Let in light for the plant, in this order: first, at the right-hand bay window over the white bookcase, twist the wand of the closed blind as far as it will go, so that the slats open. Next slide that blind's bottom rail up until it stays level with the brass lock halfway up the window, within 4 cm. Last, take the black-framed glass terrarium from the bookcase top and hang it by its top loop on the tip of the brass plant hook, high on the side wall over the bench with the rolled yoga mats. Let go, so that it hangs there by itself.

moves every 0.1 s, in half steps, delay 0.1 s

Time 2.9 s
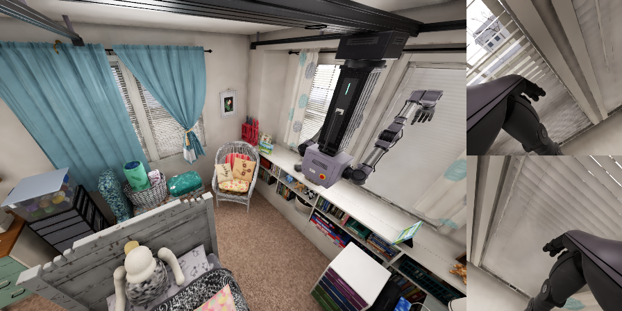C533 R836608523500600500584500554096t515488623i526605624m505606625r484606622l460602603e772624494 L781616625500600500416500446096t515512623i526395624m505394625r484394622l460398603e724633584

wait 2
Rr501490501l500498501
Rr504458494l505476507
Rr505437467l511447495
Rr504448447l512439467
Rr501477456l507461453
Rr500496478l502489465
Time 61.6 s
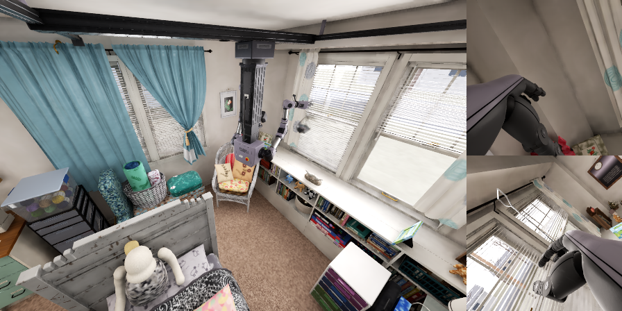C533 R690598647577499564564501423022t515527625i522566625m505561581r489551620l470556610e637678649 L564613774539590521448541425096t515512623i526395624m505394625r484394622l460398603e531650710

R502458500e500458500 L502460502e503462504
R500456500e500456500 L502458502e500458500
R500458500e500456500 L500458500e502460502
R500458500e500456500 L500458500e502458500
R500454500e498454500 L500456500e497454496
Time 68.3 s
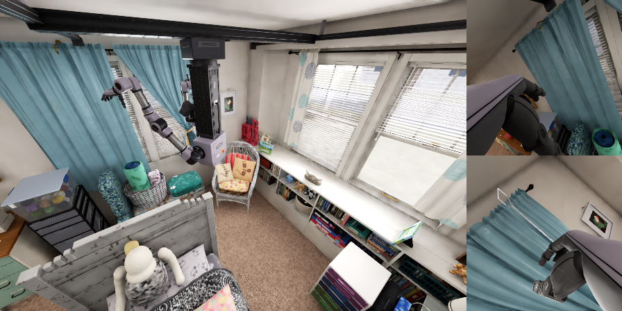C533 R369558684412500548548500588023t515527625i522567625m505562580r489550619l470556610e384639631 L297572519466589529589541479096t515512623i526395624m505394625r484394622l460398603e366612511

B491521547
Ri501509501 B493518542
Rr500504501 B493516538
B494514533
Ri501507501 B495513529
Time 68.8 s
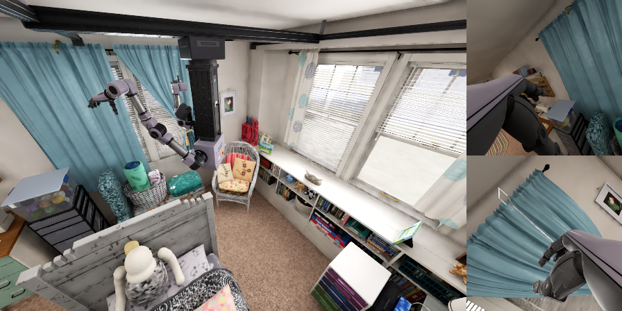C533 R350558658406500533533500594023t515527625i522567625m505562580r489550619l470556610e375639610 L306572485461589523591541494096t515512623i526395624m505394625r484394622l460398603e374612489

B496511524
Ri501507500 B497508518
Ri501506500 B498505512
B499503507
Ri501508501 B500500503
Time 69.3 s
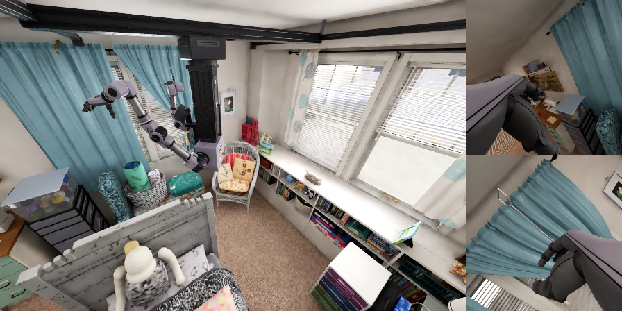C533 R343558646404500527527500596023t515527625i522566625m505562580r489550619l470556610e372639601 L312572470460589520591541500096t515512623i526395624m505394625r484394622l460398603e379612480

B504497504
R500498502 B509493509
Ri501507500 B516488515
B521484521
B527479527
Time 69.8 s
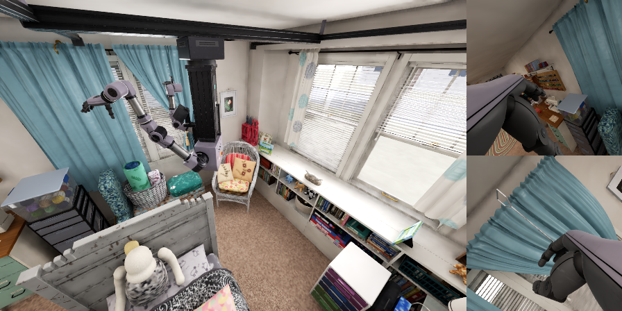C533 R336558647403500523523500597023t515527625i522566625m505562580r489551619l470556610e364639603 L310572469459589519591541503096t515512623i526395624m505394625r484394622l460398603e376612482

Ri501509501 B531476532
B537472537
B542469541
Ri501507500 B546466545
B549465548
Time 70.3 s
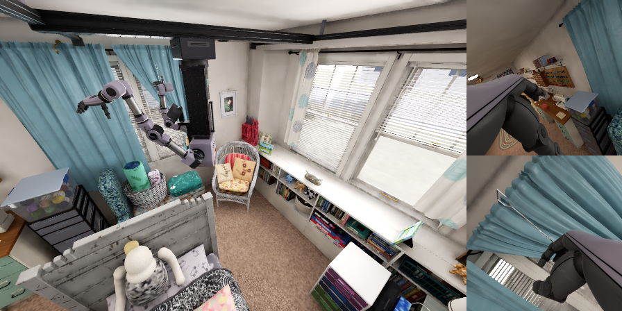C533 R306558647401500510510500599023t515527625i522567625m505562580r489551619l470556610e338639607 L303572467457589513590541515096t515512623i526395624m505394625r484394622l460398603e366612489

B552462552
Ri501509501 B556460554
B557459555
B559458558
B561457560
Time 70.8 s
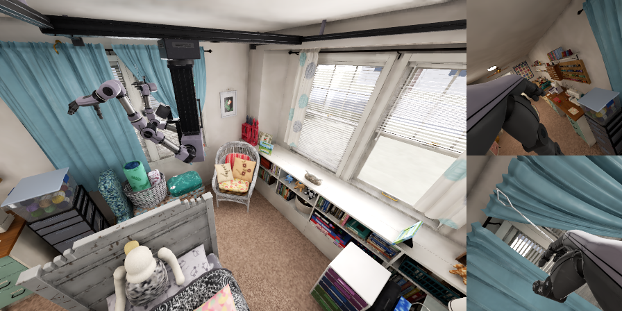C533 R261558639400500491491500600023t515527625i522567625m505562580r489551619l470556610e299639606 L294572463455589505585541532096t515512623i526395624m505394625r484394622l460398603e351612497

Ri501507500 B561456560
B559457558
B559457558
Ri501509501 B560458558
B557459556
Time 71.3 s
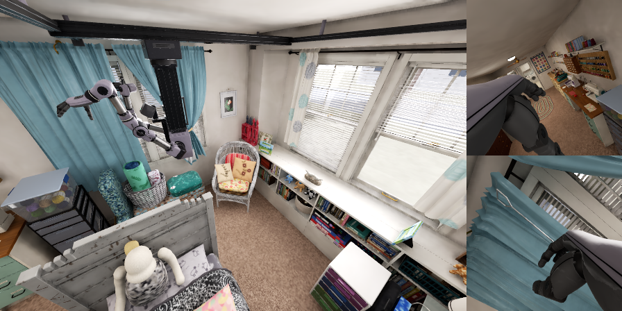C533 R214558621405499470470500595022t515527625i522566625m505562580r489550619l470556610e259639597 L284572456455589495576541550096t515512623i526395624m505394625r484394622l460398603e333612501

B555460554
B551463550
Ri501507500 B548466547
B545467544
B540470540
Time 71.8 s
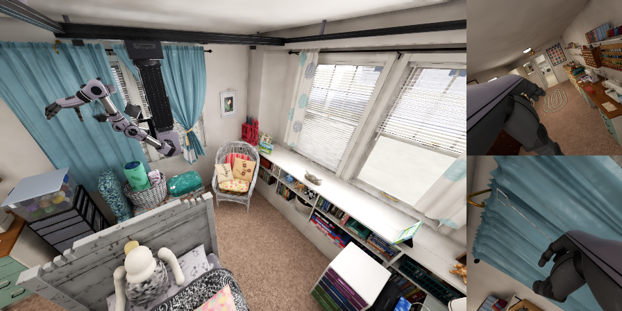C533 R178558597412499452452500588023t515527625i522566625m505562580r489550619l470556610e227639583 L278572448457589487566541563096t515512623i526395624m505394625r484394622l460398603e317612502

Ri501509501 B534474535
B529478529
B524482524
Ri501508500 B519486519
B513490514
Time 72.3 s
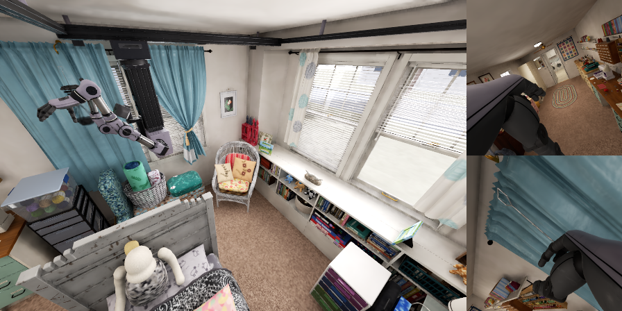C533 R158558580418499443443500582023t515527625i522567625m505562580r489550619l470556610e210639572 L274572443459589482558541570096t515512623i526395624m505394625r484394622l460398603e308612501

B508493508
Ri501509501
hold
hold
hold
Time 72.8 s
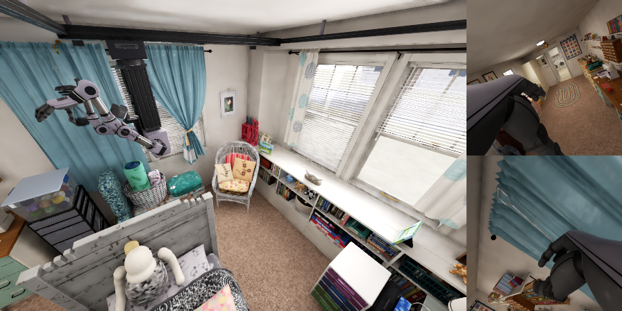C533 R155558577419500441441500581023t515527625i522567625m505562580r489550619l470556610e208639571 L274572442459589481557541572096t515512623i526395624m505394625r484394622l460398603e307612501

hold
R506494515502498500500i501507500
R512488532502494502500
R517484544504492502500
R520480551504492502500i501509501
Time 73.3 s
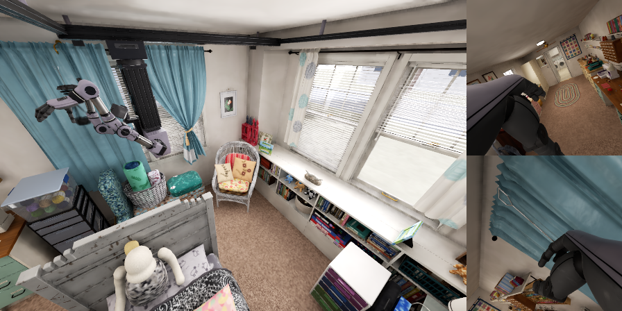C533 R157556582421499438438499579022t515527625i522566625m505562580r489550619l470556610e207636573 L274572442459589481557541572096t515512623i526395624m505394625r484394622l460398603e307612501

R523476561504492502500
R526474568505490505500
R527472576505488505500i501508501
R528470580506486503500
R530468580505486505500i501507500
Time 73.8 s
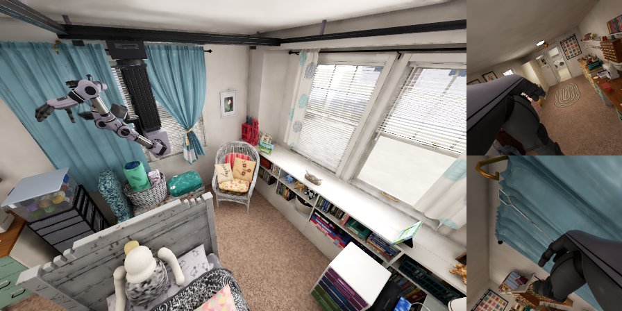C533 R164550600428498431431494572023t515527625i522568625m505562580r489550619l470556610e205627584 L274572442459589481557541572096t515512623i526395624m505394625r484394622l460398603e307612501

R529468578505488505500i501506500
R520468565506492503500
R513464558504494502500i501508501
R505464543
R498464532
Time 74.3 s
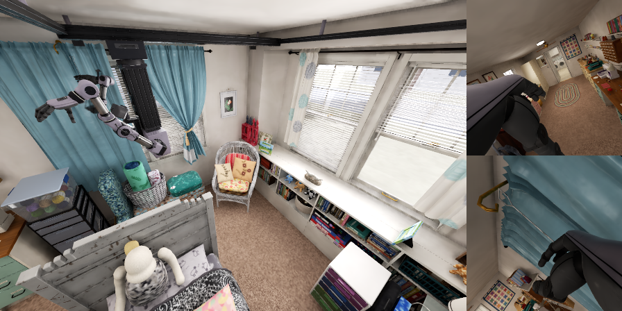C533 R169541617434499425426490566023t515527625i522567625m505562580r489550619l470556610e207616598 L274572442459589481557541572096t515512623i526395624m505394625r484394622l460398603e307612501

R495468524502500500500i501507500
R498476518i501506500
R499486510
Ri501508500
hold
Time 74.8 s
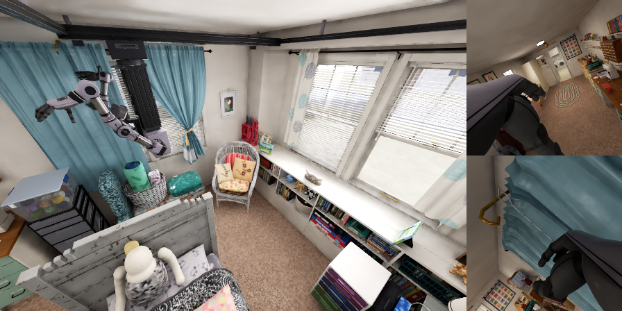C533 R168536620434499425426490566023t515527625i522566625m505562580r489550619l470556610e210612603 L274572442459589481557541572096t515512623i526395624m505394625r484394622l460398603e307612501

hold
Ri501509501
hold
hold
R490494497i501508501
R479490491500500500500
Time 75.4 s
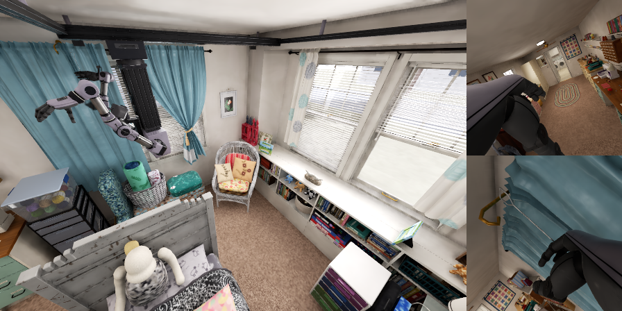C533 R168536620434499425426490566023t515527625i522567625m505562580r489549619l470556610e209612603 L274572442459589481557541572096t515512623i526395624m505394625r484394622l460398603e307612501

R469488490i501507500
R465486488498498500500
R461486487498498498500
R460484485i501509501
R460486485i501509501
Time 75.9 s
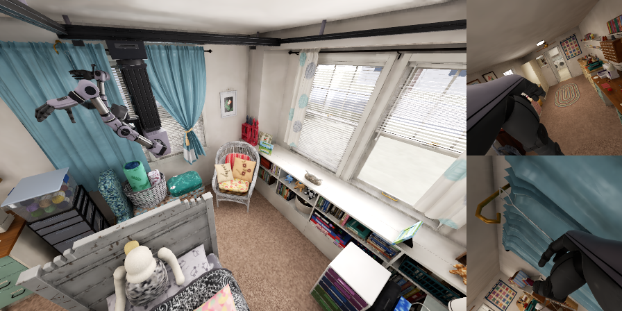C533 R158532617434498425425492566022t515527625i522566624m505562580r489549619l470556610e209611605 L274572442459589481557541572096t515512623i526395624m505394625r484394622l460398603e307612501

R462488483500500500500
R466492482
R472494482r500505502
R478498485i501507501
R483498488
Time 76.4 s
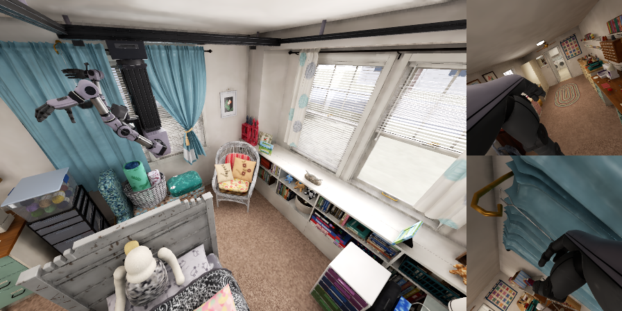C533 R150531612434498424425493565023t515527625i522567625m505562580r489550620l470556610e209611606 L274572442459589481557541572096t515512623i526395624m505394625r484394622l460398603e307612501

R491498493i501507500
hold
hold
Ri501509501r500504501
hold
R503500494
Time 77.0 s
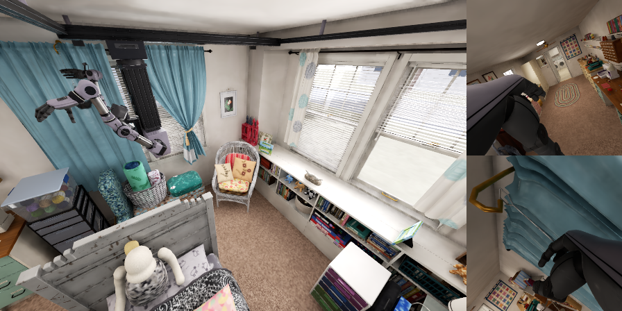C533 R149531611434498425425493566023t515527625i522567625m505562580r489550620l470556610e209611605 L274572442459589481557541572096t515512623i526395624m505394625r484394622l460398603e307612501

R507502489502500502500i501507500
R508506485
R508508487503498504500
R507510489505498505500i501509501
R505514493508500503500
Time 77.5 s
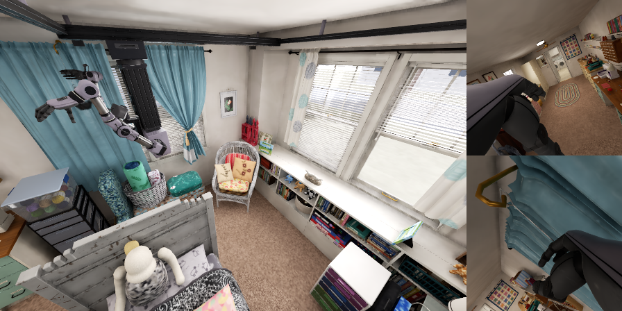C533 R151533608435497424425490565022t515527625i522566624m505562580r489550620l470556610e207614602 L274572442459589481557541572096t515512623i526395624m505394625r484394622l460398603e307612501

R503516494506500503500
R503516494506500503500
R502514496
R502512498i501507500
hold
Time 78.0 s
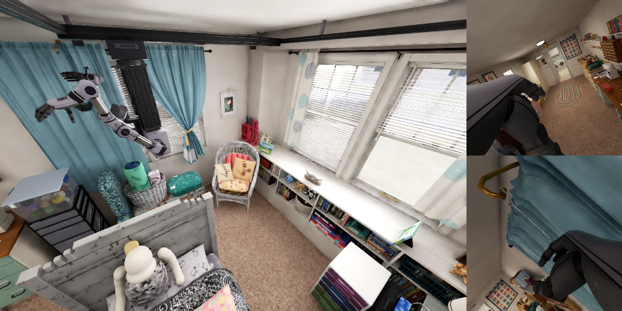C533 R152537607435499424425486565023t515527625i522567625m505562580r489550619l470556610e204618599 L274572442459589481557541572096t515512623i526395624m505394625r484394622l460398603e307612501

R498504500
Ri501508501
hold
Ri500501502m500498504r500505502
Ri499494501m500504506r499507504
Rm500505506r499509504
Ri499492499m500505506r499509504
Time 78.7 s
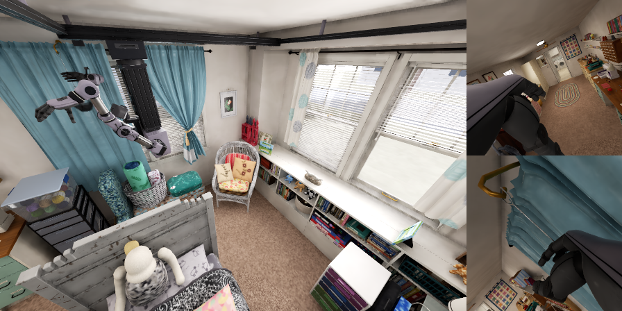C533 R152537607435499424425486565023t515527625i522565626m505563585r489553622l470556610e204618599 L274572442459589481557541572096t515512623i526395624m505394625r484394622l460398603e307612501

Ri500498499m500506506r500504501
Rm500507506r500497499
Ri500502500m500507505r500495498
Rm500508505r500496498
Rm500508504
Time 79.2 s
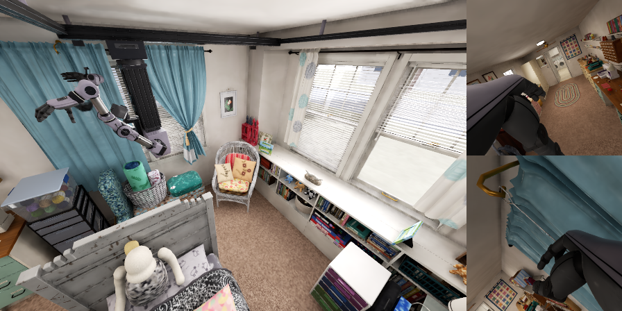C533 R152537607435499424425486565026t515527625i522562625m505573594r489555623l470556610e204618599 L274572442459589481557541572096t515512623i526395624m505394625r484394622l460398603e307612501

Rm500509504
Rm500508504
Rm500505504
Rm500503504
Rm500502504
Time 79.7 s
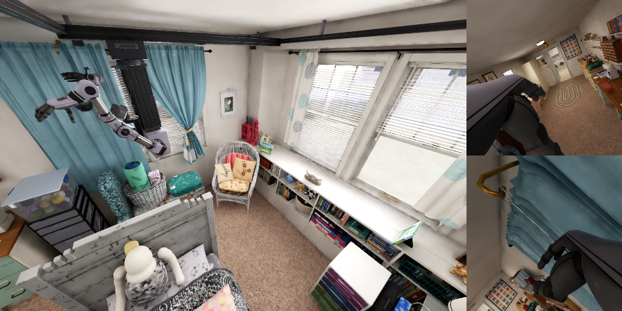C533 R151537607435499424425486565032t515527625i522562625m505585602r489554622l470556610e204618599 L274572442459589481557541572096t515512623i526395624m505394625r484394622l460398603e307612501

Rm500502504
Rm500503504
Rm500503503
Rm500503503
Rm500503503
Rm500503503
Rm500504503
Rm500504503
Rm500504503
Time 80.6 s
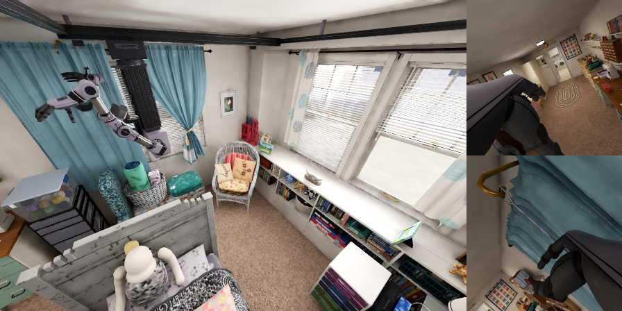C533 R152537607435499424425486565037t515526625i522562625m505593611r489554622l470556610e204618599 L274572442459589481557541572096t515512623i526395624m505394625r484394622l460398603e307612501

Rm500504503
Rm500504503
Rm500504502
Rm500504502
Rm500505502
Rm500505502
Rm500505502
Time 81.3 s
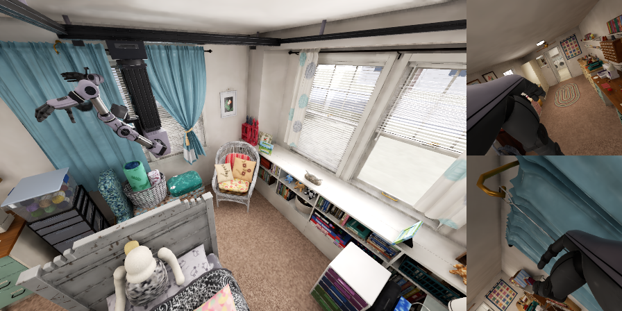C533 R152537607435499424425486565042t515526625i522562625m505603617r489554622l470556610e204618599 L274572442459589481557541572096t515512623i526395624m505394625r484394622l460398603e307612501

Rm500505501
Rm500505501
Rm500505501
Rm500504501
R502500498m500505501
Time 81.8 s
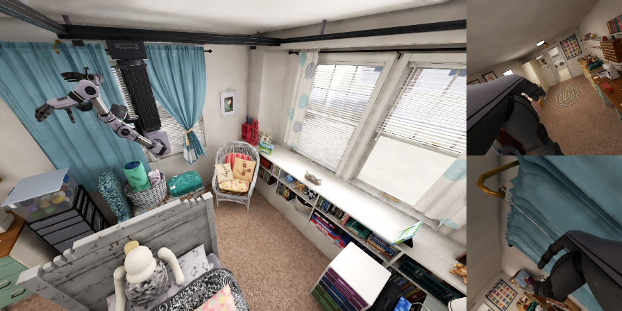C533 R152537607435499424425486565046t515526625i522562625m505611619r489554622l470556610e204618599 L274572442459589481557541572096t515512623i526395624m505394625r484394622l460398603e307612501

R504500497m500505501
R508502497m500504501
R510502497m500504501
R517502506m500504500
R524500519m500505500
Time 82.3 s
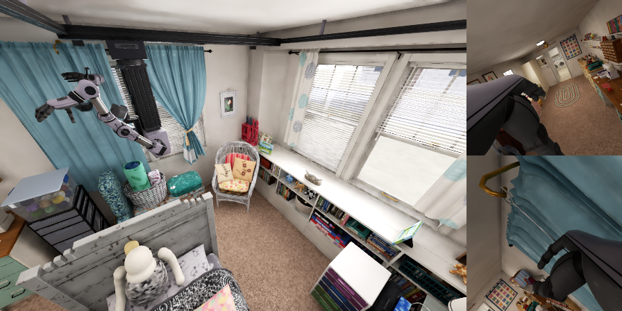C533 R153538607435499424425486565049t515526625i522562625m505619621r489554622l470556610e204618598 L274572442459589481557541572096t515512623i526395624m505394625r484394622l460398603e307612501

R532500534m500505500
R537500543m500505500
R548500554m500505499
R557502561498500502500m500506499
R565510546491498509500m500506498
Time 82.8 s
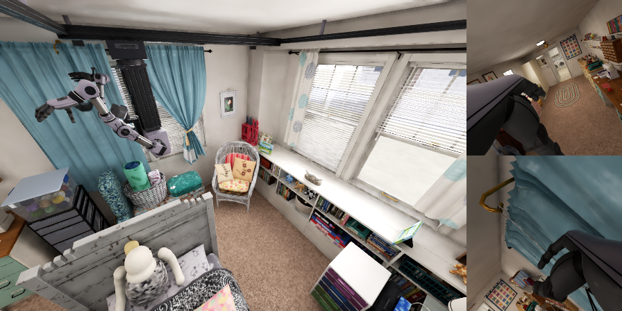C533 R164538618435499424425486565053t515526625i522562625m505627620r489554622l470556610e206615602 L274572442459589481557541572096t515512623i526395624m505394625r484394622l460398603e307612501

R571518525480496518500
R574522505473494523500
R571522499473494525500
R567522496473494523500
R561520494475494521500
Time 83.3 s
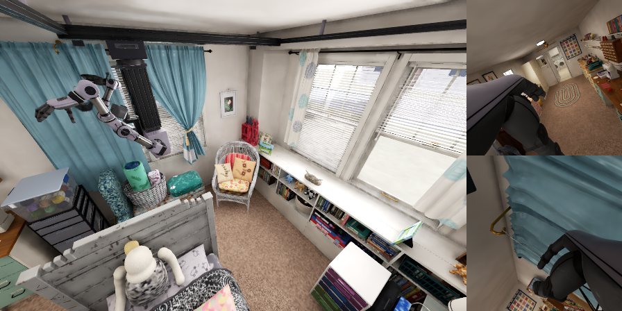C533 R182541622440472425425486565056t515526625i522562625m505632618r489554622l470556610e203621595 L274572442459589481557541572096t515512623i526395624m505394625r484394622l460398603e307612501

R553518495477494519500
R543516495482496516500
R524508499489498509500
R512502499
hold
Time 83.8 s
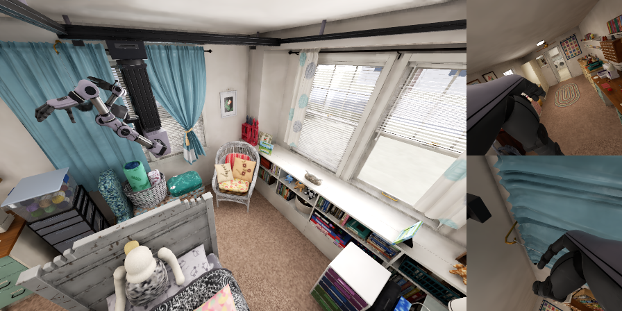C533 R194544621448453429425486565056t515526625i522562625m505632618r489554622l470556610e203625588 L274572442459589481557541572096t515512623i526395624m505394625r484394622l460398603e307612501

hold
hold
hold
hold
hold
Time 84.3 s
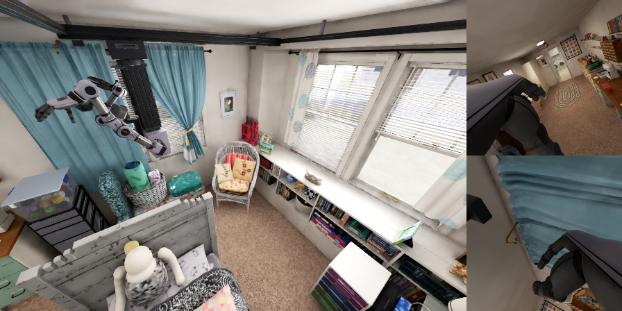C533 R194544621448453429425486565056t515526625i522562625m505632618r489554622l470556610e203625588 L274572442459589481557541572096t515512623i526395624m505394625r484394622l460398603e307612501

hold
hold
hold
hold
hold
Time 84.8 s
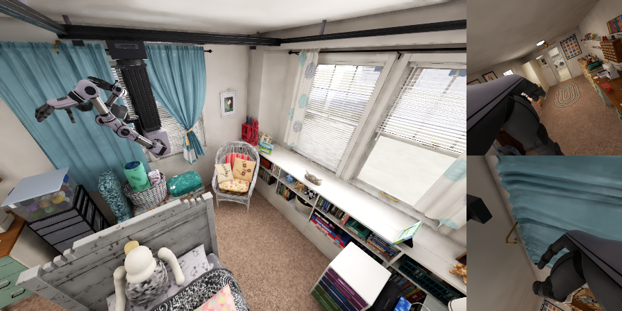C533 R194544621448453429425486565056t515526625i522562625m505632618r489554622l470556610e203625588 L274572442459589481557541572096t515512623i526395624m505394625r484394622l460398603e307612501

done
